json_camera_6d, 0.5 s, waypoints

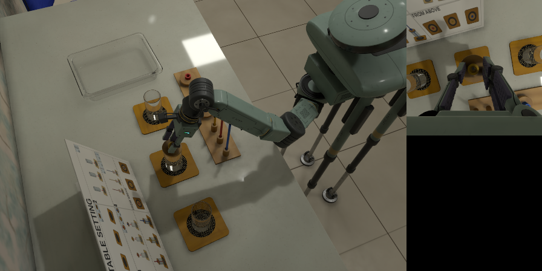R -101 23 1198, -39 54 74, -18 -84 52, 36. Base. Camera 2236, 2 -53 -85
{"arm": {"position": [-0.101, 0.023, 1.198], "rotation": [-0.903, -0.073, -0.424, -0.177, -0.835, 0.520], "gripper": 0.036}, "base": [0.000, 0.000, 0.000]}

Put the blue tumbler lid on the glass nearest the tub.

{"arm": {"position": [-0.088, -0.021, 1.194], "rotation": [-0.901, -0.097, -0.422, -0.160, -0.831, 0.532], "gripper": 0.036}, "base": [0.000, 0.000, 0.000]}
